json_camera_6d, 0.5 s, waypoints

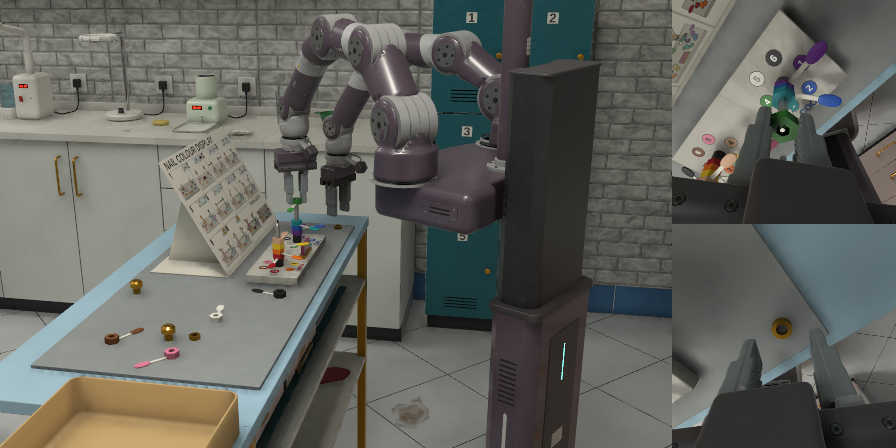R 6 -40 2186, 0 95 31, 61 -25 75, 44. L -97 -64 1997, 1 95 31, 95 -11 29, 23. Base. Camera 698, -1 -95 -31
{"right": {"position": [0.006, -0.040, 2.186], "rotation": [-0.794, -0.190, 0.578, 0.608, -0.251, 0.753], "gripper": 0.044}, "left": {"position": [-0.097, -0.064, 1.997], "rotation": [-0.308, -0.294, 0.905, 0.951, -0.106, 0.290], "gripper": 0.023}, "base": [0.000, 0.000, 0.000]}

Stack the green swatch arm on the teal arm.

{"right": {"position": [0.006, -0.040, 2.186], "rotation": [-0.794, -0.190, 0.578, 0.608, -0.250, 0.753], "gripper": 0.044}, "left": {"position": [-0.096, -0.024, 2.011], "rotation": [-0.308, -0.296, 0.904, 0.951, -0.105, 0.290], "gripper": 0.017}, "base": [0.000, 0.000, 0.000]}
